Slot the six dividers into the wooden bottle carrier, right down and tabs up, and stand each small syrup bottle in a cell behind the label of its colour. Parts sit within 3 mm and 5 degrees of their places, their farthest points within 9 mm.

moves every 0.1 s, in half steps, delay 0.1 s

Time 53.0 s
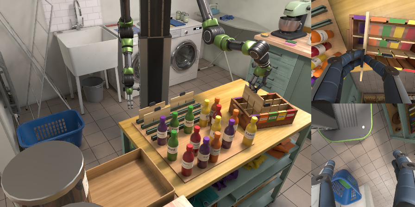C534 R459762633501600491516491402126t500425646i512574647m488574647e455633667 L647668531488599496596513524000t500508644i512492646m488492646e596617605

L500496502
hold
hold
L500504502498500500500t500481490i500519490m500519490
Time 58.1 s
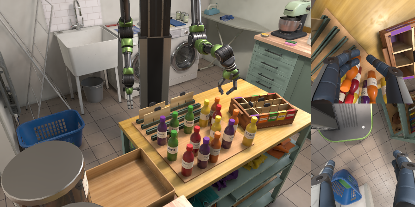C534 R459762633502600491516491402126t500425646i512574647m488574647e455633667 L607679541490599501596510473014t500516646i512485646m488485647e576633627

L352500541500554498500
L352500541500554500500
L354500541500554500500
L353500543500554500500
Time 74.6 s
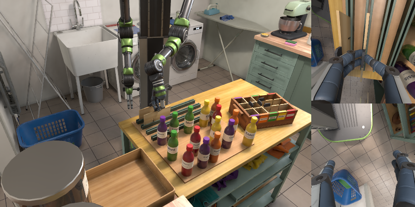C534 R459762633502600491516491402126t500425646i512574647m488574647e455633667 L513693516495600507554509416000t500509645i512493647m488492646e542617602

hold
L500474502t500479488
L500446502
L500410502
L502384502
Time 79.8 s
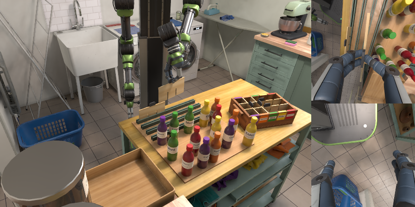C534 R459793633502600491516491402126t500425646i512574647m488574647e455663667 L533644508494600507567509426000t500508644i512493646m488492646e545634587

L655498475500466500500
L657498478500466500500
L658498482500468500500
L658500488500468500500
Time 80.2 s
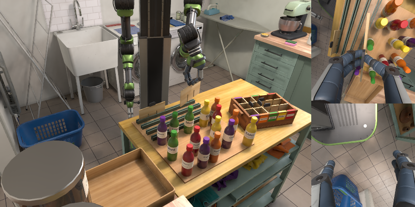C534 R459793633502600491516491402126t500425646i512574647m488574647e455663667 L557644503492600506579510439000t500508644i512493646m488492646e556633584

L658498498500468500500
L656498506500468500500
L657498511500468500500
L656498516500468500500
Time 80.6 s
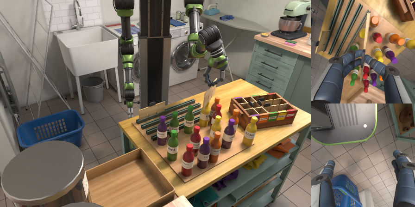C534 R459793633502600491516491402126t500425646i512574647m488574647e455663667 L581644502491599505588510454000t500508644i512493646m488492646e568632582

L655498520500468500500t500481490i500520489m500518491
L654500528500468500500
L654500534500468500500
L653500540500468500500
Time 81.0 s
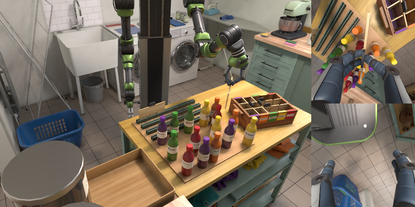C534 R459793633502600491516491402126t500425646i512574647m488574647e455663667 L605644505490599503595511470000t500509644i512493646m488492646e580631582

L652498542500468500500
L649498550500468500500
L645498557500468500500
L643498565500468500500
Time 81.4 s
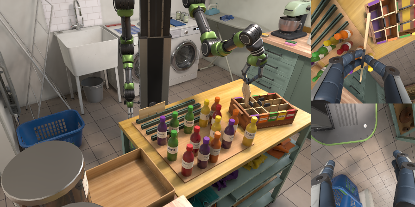C534 R459793633502600491516491402126t500425646i512574647m488574647e455663667 L629644511489599502598511486000t500509644i512493646m488492646e592629584

L642498569500468500500
L640502572500468498500
L635508575500470498500
L630522578500470500500
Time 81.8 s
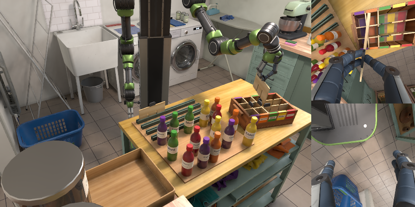C534 R459793633502600491516491402126t500425646i512574647m488574647e455663667 L651645522488599500599512503000t500509644i512493646m488492646e603628588

L621538580500470500500
L602568574500474500500
L581594561500480500500
L554608545500486500500
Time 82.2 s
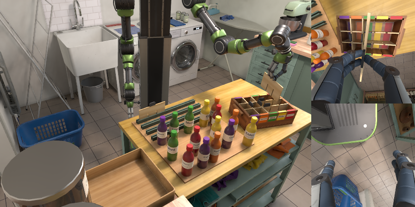C534 R459793633501600491516491402126t500425646i512574647m488574647e455663667 L670652533488599498598512519000t500509644i512493646m488492646e612629594

L531602527
L513572515
L505540507498498498500
hold
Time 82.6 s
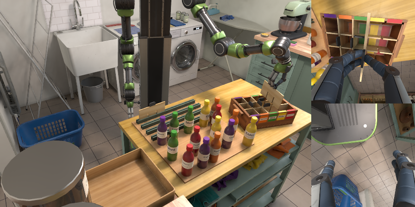C534 R459793633501600491516491402126t500425646i512574647m488574647e455663667 L676667537488599497596512523000t500509644i512493646m488492646e613633599

L497502503
hold
hold
hold
hold
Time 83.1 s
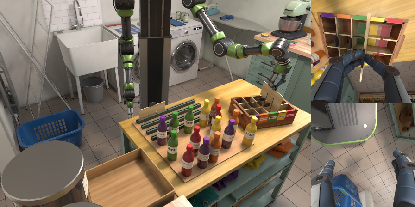C534 R459793633501600491516491402126t500425646i512574647m488574647e455663667 L676668537489599497597512523000t500509644i512493646m488492646e613634600

L496496501
L494496501
hold
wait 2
L495500503500498500500
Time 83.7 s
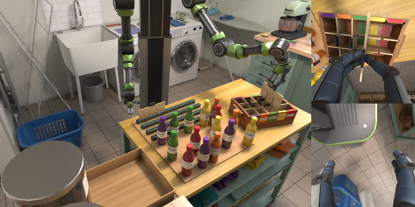C534 R459793633501600491516491402126t500425646i512574647m488574647e455663667 L675668537489599497597512523000t500509644i512493646m488492646e613634600

L493502505500496498500
L493504505
L493504503
L495508503
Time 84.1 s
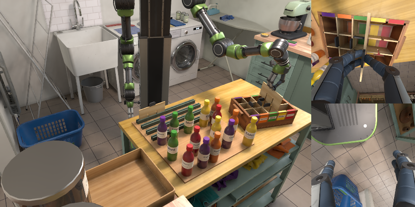C534 R459793633501600491516491402126t500425646i512574647m488574647e455663667 L675668538489599497596511525000t500509644i512493646m488492646e612635600

L497512503
L497518503
L497520503
L498516502
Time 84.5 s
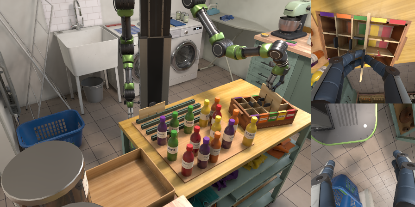C534 R459793633501600491516491402126t500425646i512574647m488574647e455663667 L675671538489599497596511525000t500509644i512493646m488492646e612636600

hold
hold
Lm500519490
hold
hold
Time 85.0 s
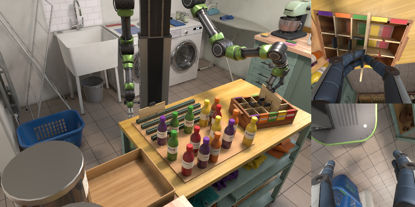C534 R459793633501600491516491402126t500425646i512574647m488574647e455663667 L675672537490599497596511525000t500509644i512493646m488493646e612636601

L497518503
L497538503
L497556503
L497566503
L499570504
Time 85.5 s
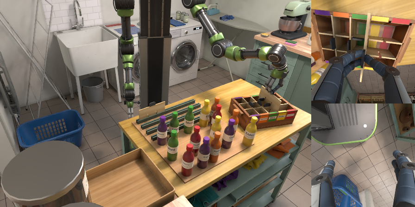C534 R459793633502600491516491402126t500425646i512574647m488574647e455663667 L675676538490599497596511525000t500509644i512493646m488493646e611637601

L498572502
L497564503
L497556503
L497544503
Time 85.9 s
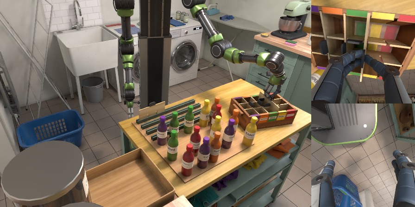C534 R459793633502600491516491402126t500425646i512574647m488574647e455663667 L675686538489599497596511525000t500509644i512493646m488493646e610638602

L497536503
hold
hold
L497506503
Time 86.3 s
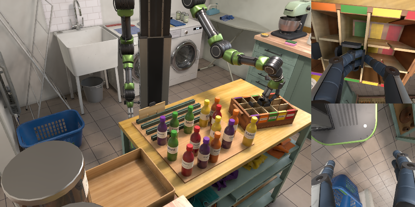C534 R459793633501600491516491402126t500425646i512574647m488574647e455663667 L675692538490599497596511525000t500509644i512493646m488493646e610639603

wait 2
L498498502t500490496i500510495m500510496
L498494502t500500501i500501500m500501500
Lt500501500i500499500m500499500
Lt500502500i500498500m500497500
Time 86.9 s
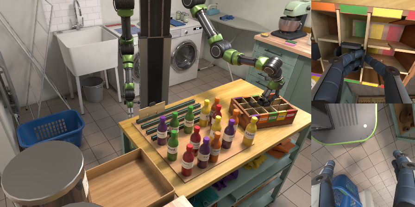C534 R459793633502600491516491402126t500425646i512574647m488574647e455663667 L675692538490599497596511525000t500510645i512492646m488492646e610639603

Lt500503499i500497499m500497499
Lt500503499i500497499m500497499
Li500497500
Lt500502501i500496501m500497501
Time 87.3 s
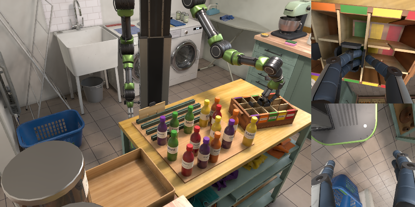C534 R459793633501600491516491402126t500425646i512574647m488574647e455663667 L675692538489599497596511525008t500513644i512489646m488489645e610639603

L498492502
L498468502t500501501m500498501
L491438502t500501500
L463416500500506500500i500499500m500499500
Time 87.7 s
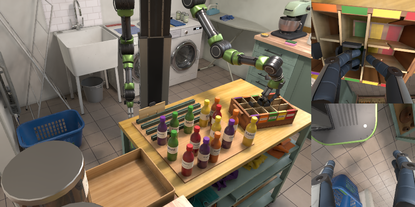C534 R459793633501600491516491402126t500425646i512574647m488574647e455663667 L675690538489599497596511525012t500515645i512486647m488486646e610639603

L429412496500514500500
L391432494500522500500m500499500
L366458493500528500500
L352480492500532500500
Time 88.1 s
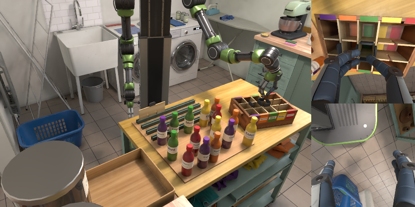C534 R459793633501600491516491402126t500425646i512574647m488574647e455663667 L664678537490599497598511518014t500516645i512485647m488485646e606642603

L346492492500532500500
L344496492502532500500
L344498492502532500500
L344498492502534500500
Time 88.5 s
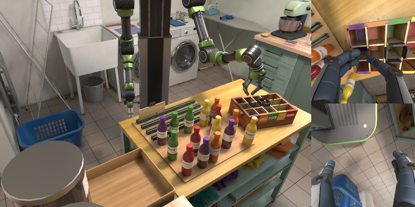C534 R459793633501600491516491402126t500425646i512574647m488574647e455663667 L641677535490599499599510501014t500516645i512485647m488485647e594650607

L344498492500534500500
L344498492500532502500
L344498492500532502500
L344498492500532502500
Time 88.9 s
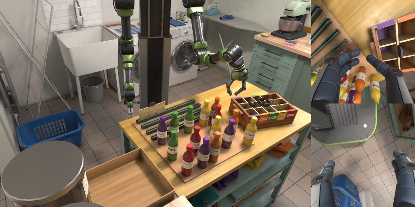C534 R459793633502600491516491402126t500425646i512574647m488574647e455663667 L616676534490600501598510483014t500516645i512485647m488485647e583655610

L344498492500532500500
L344500492500532500500
L344500492500532500500
L344500492500534500500
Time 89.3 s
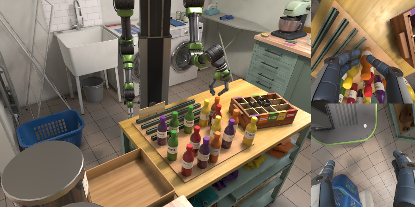C534 R459793633502600491516491402126t500425646i512574647m488574647e455663667 L592676532491600503594509467014t500516645i512485647m488485647e573658613

L346498492500534500500
L346498492500534500500
R500500500 L346498492500532502500
L344498492500532502500
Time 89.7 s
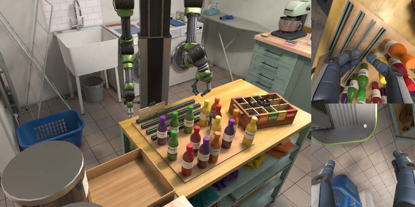C534 R459793633502600491516491402126t500425646i512574647m488574647e455663667 L568676530493600505586509450014t500516645i512485647m488485647e565658613

L344498492500532502500
L344498492500532500500
L346500492500532500500
L346500492500532500500
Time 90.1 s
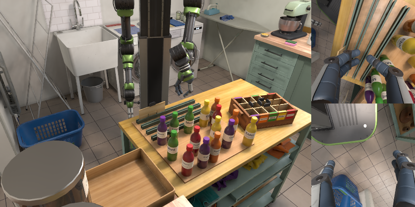C534 R459793633502600491516491402126t500425646i512574647m488574647e455663667 L544676529493600506576509436014t500516645i512485647m488485647e556657612

L346504492500532502500
L346510492498534502500
L352520494498532502500
L374536494498526502500
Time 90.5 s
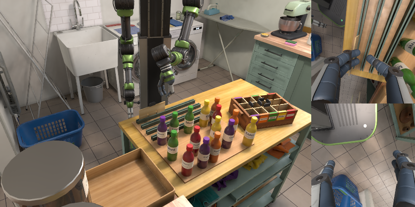C534 R459793633502600491516491402126t500425646i512574647m488574647e455663667 L520678527495600507564509424014t500516645i512485647m488485647e547653609

L404546497500520502500
L443540500
hold
L491508502
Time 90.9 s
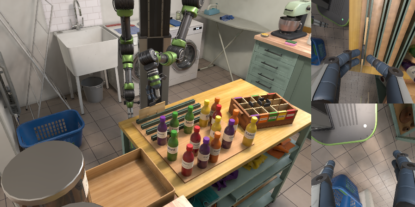C534 R458793633502600491516491402126t500425646i512574647m488574647e455663667 L505684526495600508556509417014t500516645i512485647m488485647e540651608

hold
hold
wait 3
L504498501
L506500501
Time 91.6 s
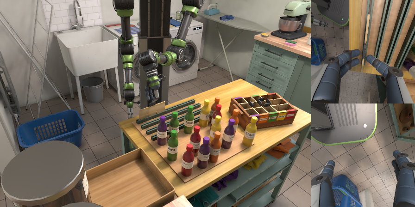C534 R459793633502600491516491402126t500425646i512574647m488574647e455663667 L504685526495600507555509417014t500516645i512485647m488485647e540651609

hold
hold
hold
L503514505498502500500
L503528507t500497500i500505500m500504500
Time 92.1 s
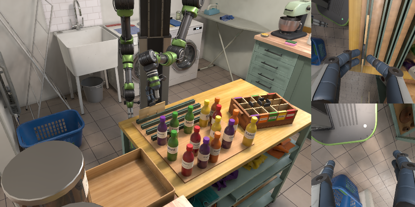C534 R459793633502600491516491402126t500425646i512574647m488574647e455663667 L505685526495600507555509417014t500516645i512485647m488485647e540651609

L502544509t500496500m500505500
L503548507t500496500i500505500m500505500
L503538505t500496500i500506500m500505500
Lt500496500i500506500m500505500
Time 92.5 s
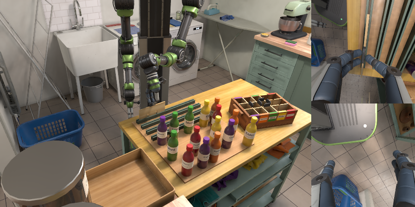C534 R459793633502600491516491402126t500425646i512574647m488574647e455663667 L505690527495600507555508417006t500512645i512490647m488489647e541652610

Lt500501500i500503500m500505500
Lt500496498i500504498m500503498
Lt500487493i500511494m500509495
Lt500478488i500516491m500515492
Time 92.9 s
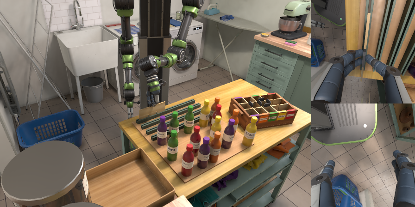C534 R459793633502600491516491402126t500425646i512574647m488574647e455663667 L505693527495600507554508417002t500512645i512493647m488493647e541652611

Lt500477488i500518491m500516492
Lm500516492
L500492502t500479489
L500468502i500518491
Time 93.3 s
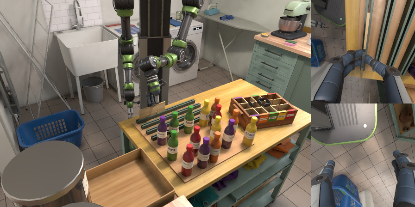C534 R459793633502600491516491402126t500425646i512574647m488574647e455663667 L505693527495600507555508417000t500509644i512493646m488493646e541653611

L500436502
L502400500
L506372499
L513356497500498498500
